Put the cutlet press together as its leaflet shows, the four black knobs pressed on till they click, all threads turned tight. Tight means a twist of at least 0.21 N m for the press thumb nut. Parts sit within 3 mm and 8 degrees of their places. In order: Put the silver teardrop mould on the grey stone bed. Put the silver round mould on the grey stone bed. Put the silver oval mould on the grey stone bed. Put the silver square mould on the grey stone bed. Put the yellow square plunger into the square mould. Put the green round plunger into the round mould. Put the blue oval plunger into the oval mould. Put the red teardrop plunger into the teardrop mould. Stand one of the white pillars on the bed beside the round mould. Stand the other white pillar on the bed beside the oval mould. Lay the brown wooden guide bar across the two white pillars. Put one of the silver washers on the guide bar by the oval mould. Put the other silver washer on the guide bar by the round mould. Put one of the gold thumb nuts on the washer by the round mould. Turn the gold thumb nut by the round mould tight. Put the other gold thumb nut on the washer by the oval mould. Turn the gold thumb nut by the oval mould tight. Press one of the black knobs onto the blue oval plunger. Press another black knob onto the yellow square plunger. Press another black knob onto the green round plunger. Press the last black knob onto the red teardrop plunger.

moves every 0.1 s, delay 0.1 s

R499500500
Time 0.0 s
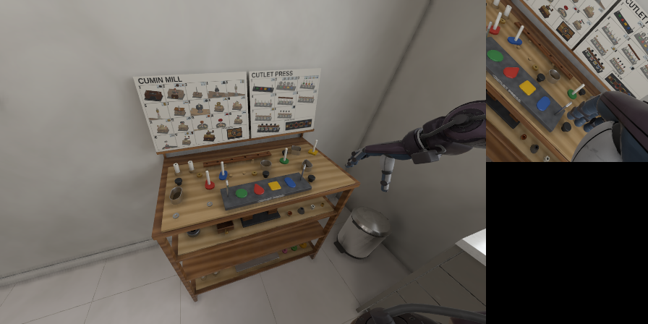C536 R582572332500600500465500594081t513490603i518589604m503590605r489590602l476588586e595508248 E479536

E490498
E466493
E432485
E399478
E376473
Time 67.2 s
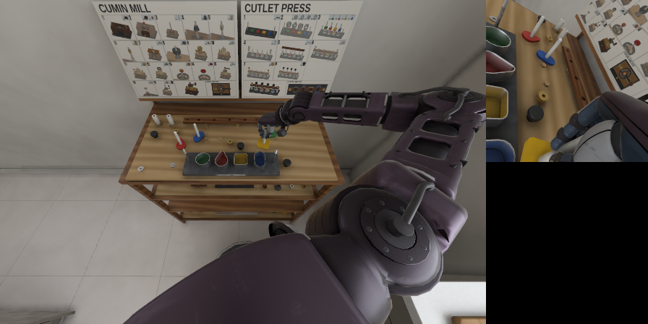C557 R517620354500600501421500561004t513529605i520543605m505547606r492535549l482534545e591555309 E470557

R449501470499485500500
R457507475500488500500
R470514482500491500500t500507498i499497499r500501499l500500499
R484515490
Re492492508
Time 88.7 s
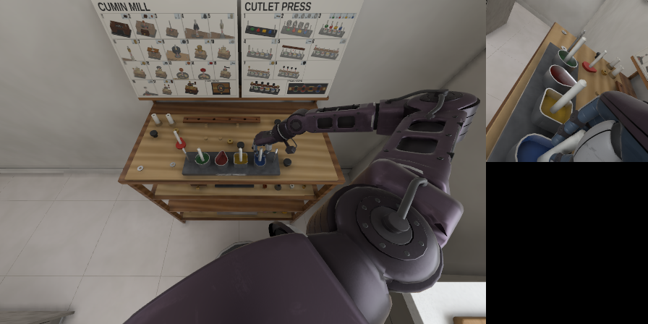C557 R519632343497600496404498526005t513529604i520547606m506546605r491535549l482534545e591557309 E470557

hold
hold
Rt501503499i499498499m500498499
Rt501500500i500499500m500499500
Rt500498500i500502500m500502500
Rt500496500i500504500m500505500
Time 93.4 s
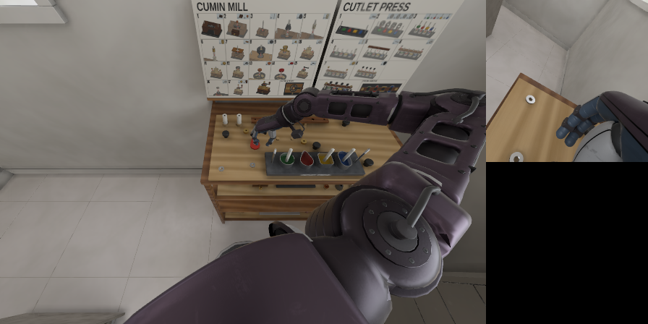C557 R519615344498600496404499526024t513521605i520558606m506557605r491533555l482533550e596554305 E470557

hold
hold
hold
hold
hold
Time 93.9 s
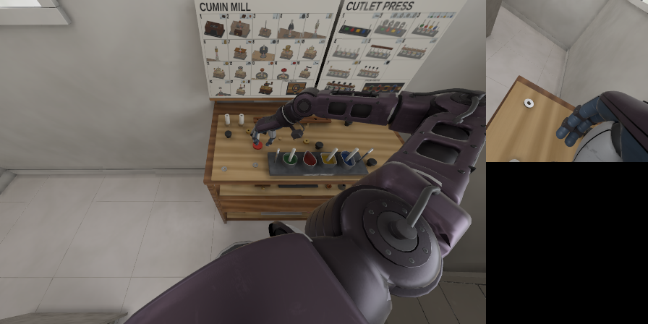C557 R518615344497600496404498526024t513521605i520558606m506557605r491533555l482533550e595555305 E470557

hold
hold
hold
R500494507500502500500t500497500i500503500m500503500
R499491517501505499500t500492500i500508500m500508500
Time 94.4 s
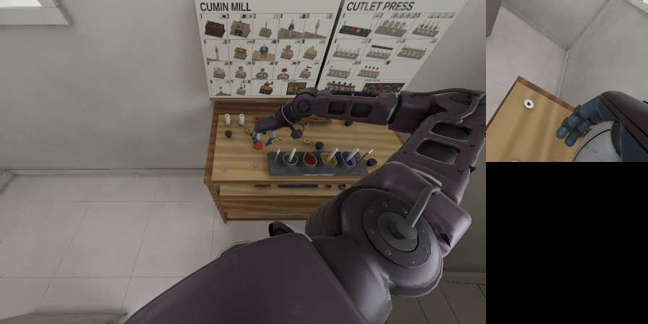C557 R518614344497600496404498527025t513520605i520558606m506558605r491533555l482533550e595554305 E470557

R499496532501509499500
R499507544502513498500t500495500
R500517551502514498500
R500523549502514498500
R500525536502511499500
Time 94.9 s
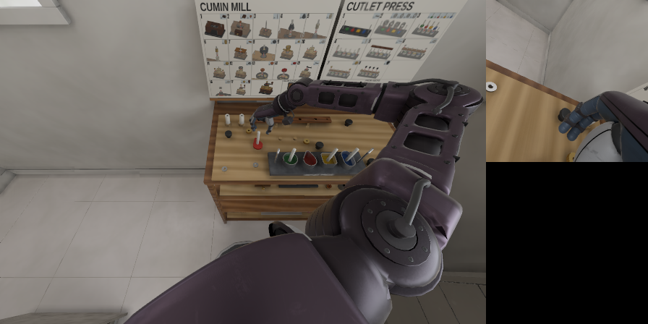C557 R519618365499600498411500545040t512513605i520565606m506565605r491533555l482533550e587555314 E470557

R500523522502507499500
R500514509
hold
hold
hold
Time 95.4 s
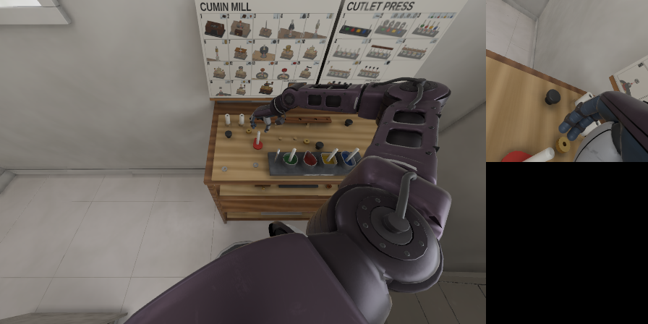C557 R519625371500600500414500550040t512513605i520565606m506565605r491533555l482533550e583556317 E470557

hold
R499508499t500506500i500494500m500495500
R498517499
R498525499i500493500m500495500
R498527500t500505500i500493500m500495500
R498525499t500504500i500493500m500495500e491507506
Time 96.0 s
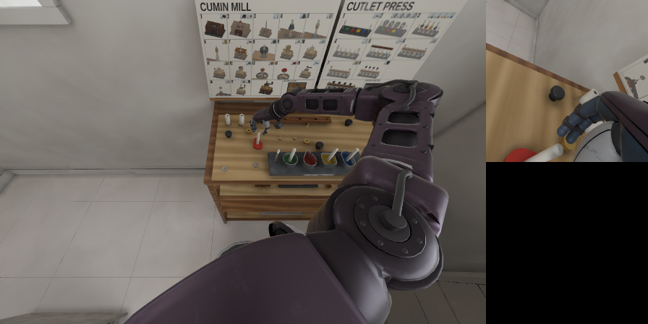C557 R519632371500600500414500550029t513518605i520559606m506560605r491533555l482533550e581559319 E470557

R499521499t500504500i500493500m500495500e493506505
R499513499t500505500i500493500m500495500e495504503
Rt500505500i500493499m500495500e498503501
Rt500505500i500493499m500494500
Rt500505500i500493500m500494500
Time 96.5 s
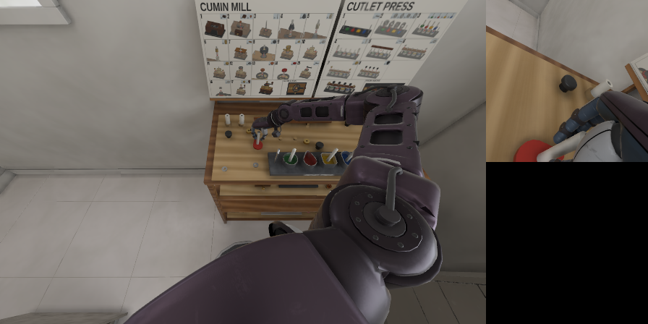C557 R519640371500600500414500550013t513525605i520548606m506552605r491533555l482533550e579561320 E470557

Rt500505500m500494500
Rt500501500i500500499m500494500
Rm500494500
Rt501507498i499494498m499498499
Rt501510497i499492498r500501498l500500498
